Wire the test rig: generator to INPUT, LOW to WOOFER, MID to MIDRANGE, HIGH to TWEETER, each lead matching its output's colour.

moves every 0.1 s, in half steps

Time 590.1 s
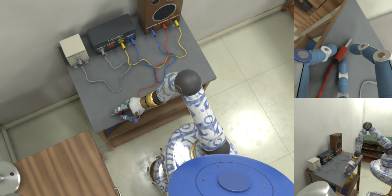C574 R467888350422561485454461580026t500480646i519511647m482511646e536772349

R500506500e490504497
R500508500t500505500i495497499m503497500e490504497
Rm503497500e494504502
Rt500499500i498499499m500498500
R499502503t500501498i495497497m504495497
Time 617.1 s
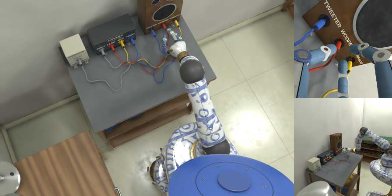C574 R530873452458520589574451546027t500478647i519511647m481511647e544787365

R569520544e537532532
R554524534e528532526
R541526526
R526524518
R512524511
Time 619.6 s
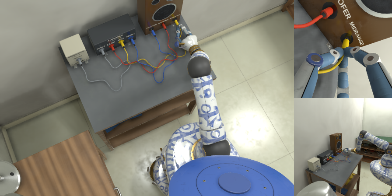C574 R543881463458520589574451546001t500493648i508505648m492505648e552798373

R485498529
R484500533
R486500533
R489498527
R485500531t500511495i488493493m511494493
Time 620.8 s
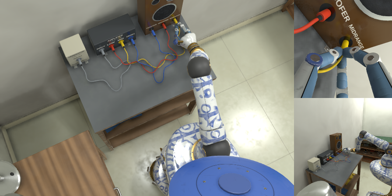C574 R542880466458520589574451546001t500491648i507503646m491502647e551798373

R502500495i481490488m520491488e496500499
R504500492t500520489m521491487
R502500495t500515492i485492492m515494492
Rt500511495i491495496m510497496
hold
R501500497
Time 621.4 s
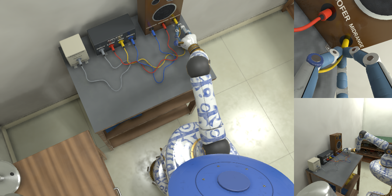C574 R542880465458520589574451546001t500491649i507503647m491502647e551798373

hold
Rt500506496i496498497m506500497
Rt500495497i505504499m497505499
Rt500488498i511507500m491508499
Rt500487498i512507500m490508499
Ri508505501
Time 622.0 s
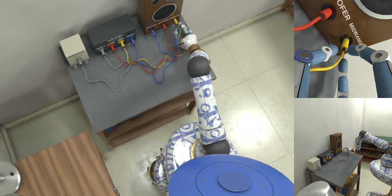C574 R542880464458520589574451546023t500480646i517509646m484510646e551798373

Rt500497500m496502501
Rm499500501
hold
R501492491
R500482481
R489474470
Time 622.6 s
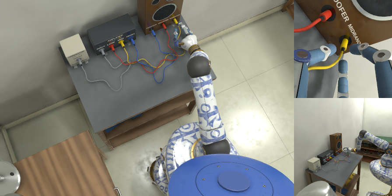C574 R542878462458520589574451546027t500478647i519511647m481511647e551796372

R475472460
R454472453
R436474451
R419482452e453472464
R409488454e447480464
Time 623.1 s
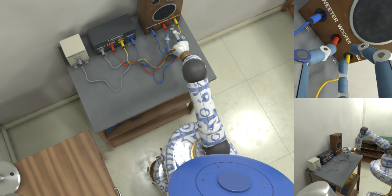C574 R528872450458520589574451546027t500478647i519511647m482511647e543786364

R402494456e447486466
R402500458
R402506463
R403512465
R413518469
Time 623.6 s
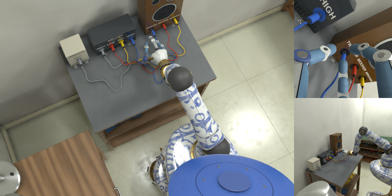C574 R501873439458520589574451546027t500478647i519511647m482511647e530784355

R426522476
R441526483e462526488
R455528488
R472526493
R487524498
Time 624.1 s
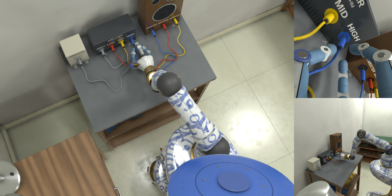C574 R487880434458520589574451546027t500478647i519511647m482511647e521791353

R496514499
hold
hold
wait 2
R499498503t500505500i495497500m505497500
R498498505
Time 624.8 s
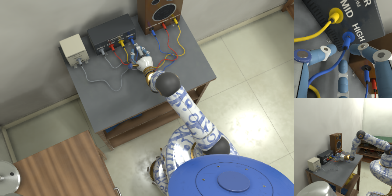C574 R486882434458520589574451546025t500479647i518510647m482510647e520793354

R499500504t500505500i495497500m505497500
R501500502t500505500i495497500m505497500
Rt500505500i495497500m505497500
Rt500505500i495497500m505497500
Rt500505500i495497500m505497500
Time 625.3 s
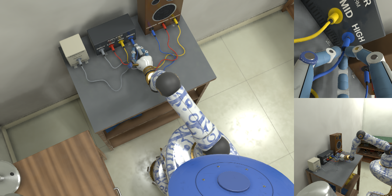C574 R486882435458520589574451546007t500488647i510506647m490506647e520793354

R500498500t500505500i495497500m505497500
Rt500505500i498499499m506497499
Rt500506499m506497499
R499496503t500502499m506496499
R498494505t500508496i488493494m510494494
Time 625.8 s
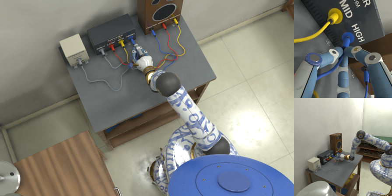C574 R486881435458520589574451546002t500491648i509506648m494504648e520792354

R496496508t500510495i487492494m511493493
R496498512
R493500517t500508496i490495495m509496494
R491500522
R488500526
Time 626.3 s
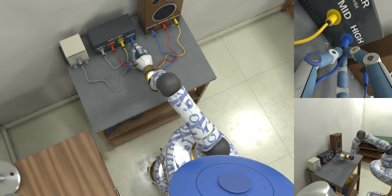C574 R485881436458520588574451546000t500491647i507504647m494502647e520793354

R487498528
R488500526
R488498526
R487500528
R485500531
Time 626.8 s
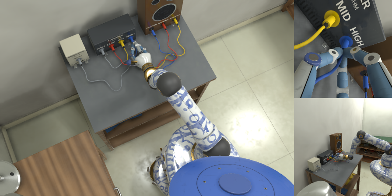C574 R484881438458520588574451546000t500491647i507504646m493502647e521794355

Rt500509496i490494495m511495494
Rt500510496i488493495m512494494
Rt500511495i487493494m514494493
Ri486492493m515493492
R487498528t500513494i485491492m516492491
R493498515
R499498503t500514492i483490490m518491489
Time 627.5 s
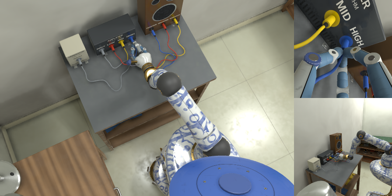C574 R484881438458520588574451546000t500491647i507504646m494502647e521793355

R501500496t500513494i485492492m515493491
R503500490t500508496i491495496m510496495
hold
Ri490495495
R501498496t500510495i489494494m511495493
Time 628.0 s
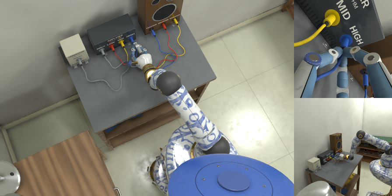C574 R485880437458520589574451546000t500491648i507504647m494502647e521793355

Rt500511495i488494494m513494493
R501500496t500512494i487493493m514494492
Ri486492492m515493491
Rt500509494i489494493m511495492
R501500497t500500497i498500497m501501496
Rt500491498i508505499m491507498
R501500496t500488499i511507500m488509500
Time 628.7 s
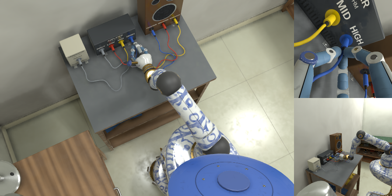C574 R485881437458520589574451546004t500488646i509505646m493504645e521793354

Rt500489500i511507501m488508502
Rt500495500i506504501m493504501
Rt500499500
hold
R504492494
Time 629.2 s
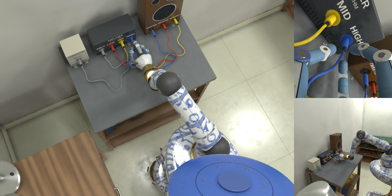C574 R485881437458520589574451546027t500478646i518511646m481511646e521793354

R510484486
R522472484
R537464485
R559466500e526464495
R580474522
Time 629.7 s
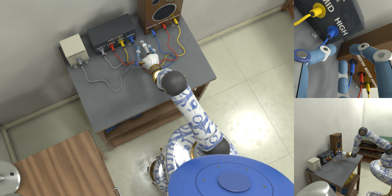C574 R496873435458520589574451546027t500478646i518511646m481511646e525785352

R582490541
R577508549
R558524545
R542536536
R525538523
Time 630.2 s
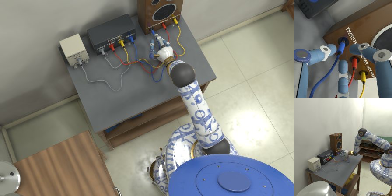C574 R512878446458520589574451546027t500478646i518511646m481511646e534789361

R511532513
R502522506
hold
R500500500
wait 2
R501500502t500504500i496497500m504498500
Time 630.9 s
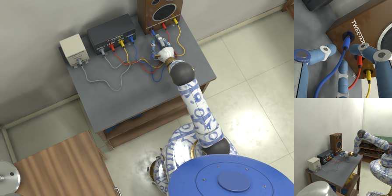C574 R513882447458520589574451546027t500478646i518511646m481511646e534793364

R499500504
Rt500504500i496497500m504498500
Rt500504500i496497500m504498500
R500498500t500504500i496498500m504498500
Rt500504500i495498500m504498500
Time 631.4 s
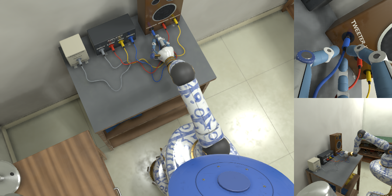C574 R513881448458520589574451546014t500485646i513507647m487508647e534793364

Rt500504500i495498500m504497500
Rt500504500i495497500m504497500
Rt500504500i495497500m504497500
Rt500504500i495497499m505497500
R498498501t500505500i499499499m505498500
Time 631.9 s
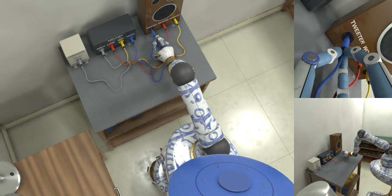C574 R513881448458520589574451546004t500490647i508505648m492505647e534793364

R497496503t500506500m505497500
R496494506t500501499m506497499
R495496510t500507496i490494495m509494495
R493498515t500517490i478487486m521488485
R491498518t500519490i478488485m521488484
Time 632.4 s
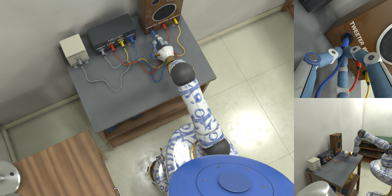C574 R512881448458520589574451546000t500491647i508503647m494502647e534793364

R489498523t500514493i483492490m516492489e494508500
R487500528t500509496i489495495m511496494
R485500531t500507497i490496496m509496495
R488500526
R487498528
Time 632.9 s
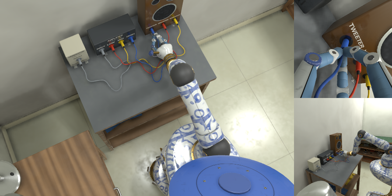C574 R511881451458520588574451546000t500492647i508503647m494502647e534794364

R485500531
R485500531
Rt500510495i489495495m511495494
Rt500511495i488494494m512495494
Rt500512495i487494494m513494493
Rt500513494i486493493m514493492
R490500519i485493492m515493491
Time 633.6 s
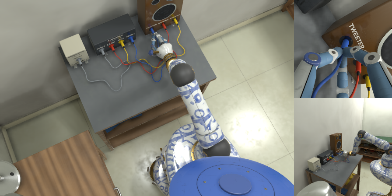C574 R511881452458520588574451546000t500491647i508503646m494502647e534794365

R496498506t500514493i484492491m516492490
R501500496t500515492i483491490m517492489
R503500490t500511495i487494494m513494493
R503500490t500508496i491496496m509496495
Rt500509496i490496496m510496495
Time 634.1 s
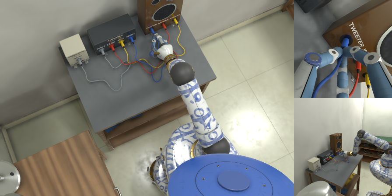C574 R512881450458520589574451546000t500491648i508503647m494502647e534793364

Rt500510495i489495495m511495494
Ri488494494m512495493
Rt500512494i487494493m513494492
Rt500508495i490496495m510496494
R501500497t500496498i502502498m498503498
Rt500485499i513509500m486510500
Rt500483499i516512500m482512500
Rt500486500i514509501m484509501
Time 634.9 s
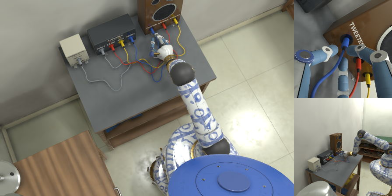C574 R512881449458520589574451546024t500478647i517510646m484509646e534793364

Rm492505500
Rt500498500m497502500
R500498500i501500500
R502492493
R507482485
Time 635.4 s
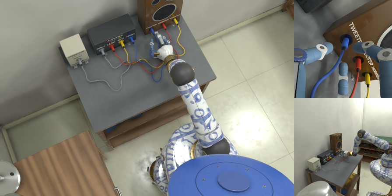C574 R512880449458520589574451546040t500472647i525514647m476514646e534793364

R514468474495500498500
R517456464485500493500
R520444455474500488500e524404436
R524434449469500485500e536390417
R523434451467500484500
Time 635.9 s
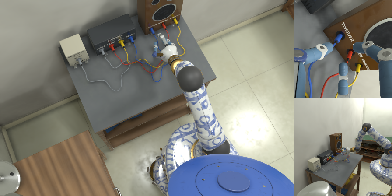C574 R517868438460537584570453554040t500472647i525514647m476514647e540772351

R521444457464500483500
R518456466467500486500
R514470474474500488500
R509482484484500491500
R504492494492500496500
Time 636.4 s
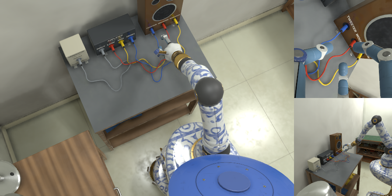C574 R521858429466561572565460565040t500472647i525514647m476514647e552757335

hold
hold
hold
hold
hold
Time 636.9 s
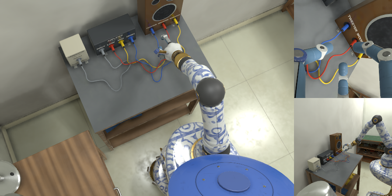C574 R521858429466562571565461565040t500472647i525514647m476514647e552757335

hold
hold
hold
hold
hold
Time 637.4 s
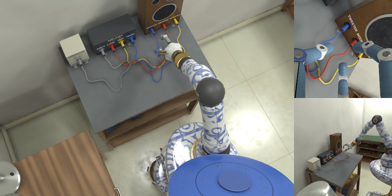C574 R521858429466562571565461565040t500472647i525514647m476514647e552757335

done
